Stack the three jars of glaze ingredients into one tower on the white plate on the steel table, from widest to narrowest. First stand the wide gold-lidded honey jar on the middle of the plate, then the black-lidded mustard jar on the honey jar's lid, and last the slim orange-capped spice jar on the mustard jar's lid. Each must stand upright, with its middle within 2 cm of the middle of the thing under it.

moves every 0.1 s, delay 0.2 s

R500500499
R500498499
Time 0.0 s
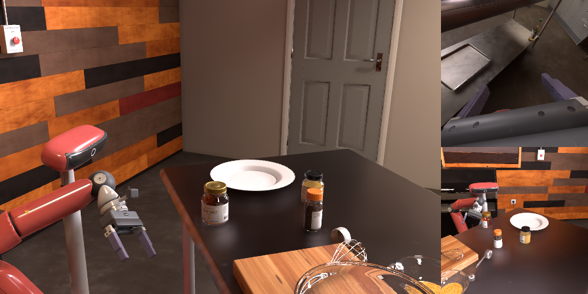C518 R448651493553561441458458419110e348647486

R501492499e500492500
R501484499e500483500
R500478499e500478500
R500474499e501478501
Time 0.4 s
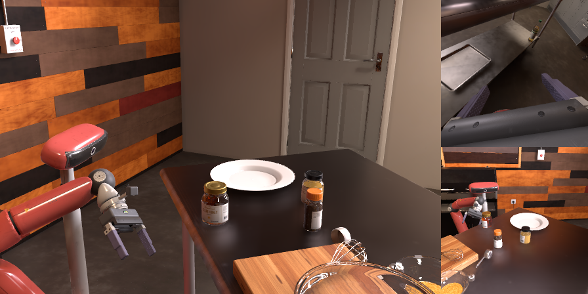C518 R448648493553561441458458419110e348646486

R501475499e502478501
R501479499e501479500
R500480499e500480500
R500481499e500480500
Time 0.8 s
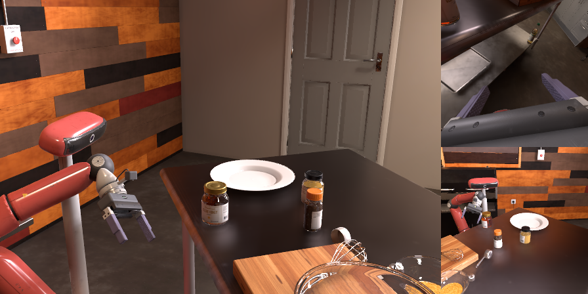C518 R448637493553561441458458419110e349636486

R500481499e500480500
R501480499e500479500
R501480499e500479500
R501485499e498480499
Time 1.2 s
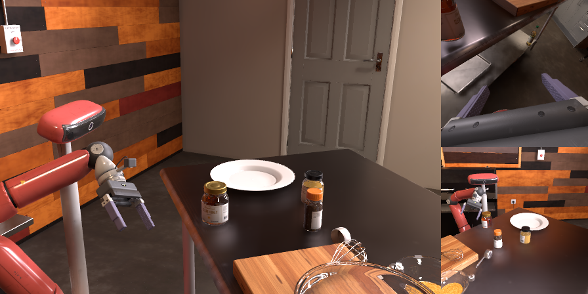C518 R448629493553561441458458419110e349628486

R500493499e498488499
hold
hold
hold
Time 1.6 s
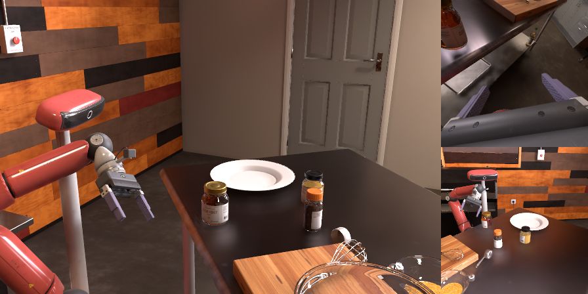C518 R448624493553561441458458419110e348620486

hold
R505499498502498500500
R511499497504495499500
R519498497507491498500
R525494499509488498500
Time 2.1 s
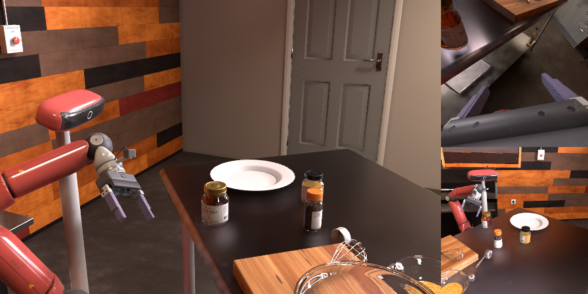C518 R449624493553562442459459418110e348620485

R527485503511486498500
R528476509512486498500
R530470517513486497500
R531468525513487497500
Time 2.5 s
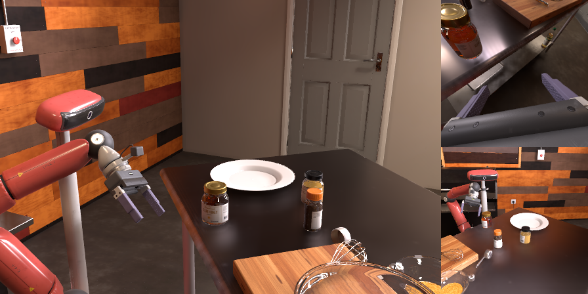C518 R458620493563567460473471408110e352619480

R530469526513489498500
R528474524511491499500
R525485517509494499500
R522496510506496500500
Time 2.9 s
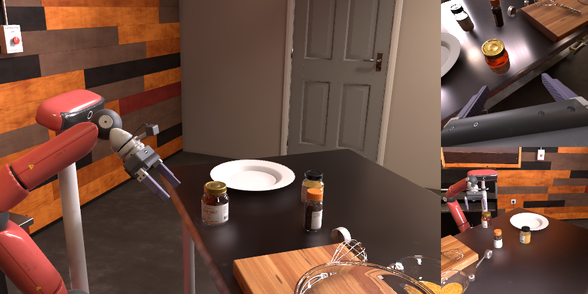C518 R471607503570570486490490401110e364613479

R517503504
R511506501501499500500
R505504499
hold
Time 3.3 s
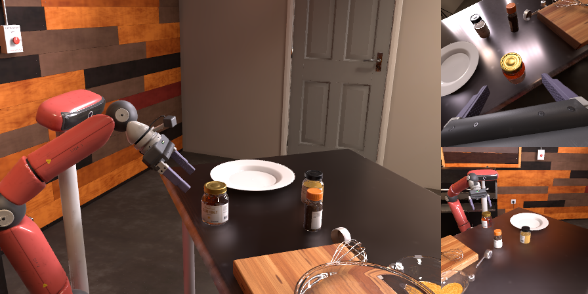C518 R481604509570571498497500400110e373610481

hold
hold
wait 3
R499499498
hold
